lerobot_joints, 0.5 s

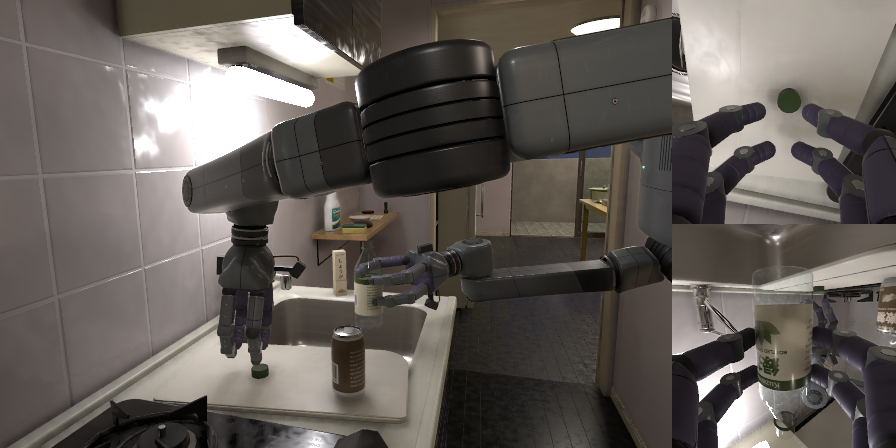R joints -26 25 -1 112 -72 30 0, 576 -145 106, 75 65 -13, -65 76 0, 50, tips 22 -34 175, 22 35 175, -22 34 175, -22 -34 175. L joints 81 27 -92 62 -98 78 143, 732 95 59, 8 2 -100, -29 96 0, 36, tips 22 27 176, 22 -28 176, -22 -18 173, -22 18 174. Torso joints 587. Camera 352 718 376, 32 -93 -15, -95 -32 -3
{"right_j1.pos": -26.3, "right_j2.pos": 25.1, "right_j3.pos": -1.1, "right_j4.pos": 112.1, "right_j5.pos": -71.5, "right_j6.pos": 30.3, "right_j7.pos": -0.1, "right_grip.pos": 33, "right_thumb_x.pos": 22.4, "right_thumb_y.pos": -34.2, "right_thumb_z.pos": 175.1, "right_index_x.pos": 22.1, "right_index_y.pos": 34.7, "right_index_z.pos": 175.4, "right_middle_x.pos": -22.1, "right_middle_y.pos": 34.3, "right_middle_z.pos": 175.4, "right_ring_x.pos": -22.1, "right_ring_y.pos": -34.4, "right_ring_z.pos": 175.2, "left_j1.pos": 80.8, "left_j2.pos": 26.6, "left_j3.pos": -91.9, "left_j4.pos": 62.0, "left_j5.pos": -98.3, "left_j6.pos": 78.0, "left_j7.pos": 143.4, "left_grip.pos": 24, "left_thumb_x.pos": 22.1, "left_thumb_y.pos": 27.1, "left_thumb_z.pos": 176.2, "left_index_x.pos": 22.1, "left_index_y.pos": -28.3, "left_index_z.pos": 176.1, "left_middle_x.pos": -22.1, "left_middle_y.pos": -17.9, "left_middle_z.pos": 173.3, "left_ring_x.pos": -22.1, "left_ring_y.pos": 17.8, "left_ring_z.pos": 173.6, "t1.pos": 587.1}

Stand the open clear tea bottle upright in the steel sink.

{"right_j1.pos": -26.3, "right_j2.pos": 25.1, "right_j3.pos": -1.1, "right_j4.pos": 112.1, "right_j5.pos": -71.6, "right_j6.pos": 30.2, "right_j7.pos": -0.1, "right_grip.pos": 23, "right_thumb_x.pos": 22.1, "right_thumb_y.pos": -26.2, "right_thumb_z.pos": 173.2, "right_index_x.pos": 22.1, "right_index_y.pos": 22.5, "right_index_z.pos": 173.1, "right_middle_x.pos": -22.6, "right_middle_y.pos": 21.4, "right_middle_z.pos": 172.4, "right_ring_x.pos": -23.1, "right_ring_y.pos": -21.4, "right_ring_z.pos": 172.2, "left_j1.pos": 86.8, "left_j2.pos": 25.6, "left_j3.pos": -89.3, "left_j4.pos": 69.1, "left_j5.pos": -96.1, "left_j6.pos": 85.5, "left_j7.pos": 144.7, "left_grip.pos": 25, "left_thumb_x.pos": 22.1, "left_thumb_y.pos": 29.1, "left_thumb_z.pos": 176.2, "left_index_x.pos": 22.1, "left_index_y.pos": -28.0, "left_index_z.pos": 176.1, "left_middle_x.pos": -22.1, "left_middle_y.pos": -27.6, "left_middle_z.pos": 175.8, "left_ring_x.pos": -22.1, "left_ring_y.pos": 27.7, "left_ring_z.pos": 176.1, "t1.pos": 587.2}
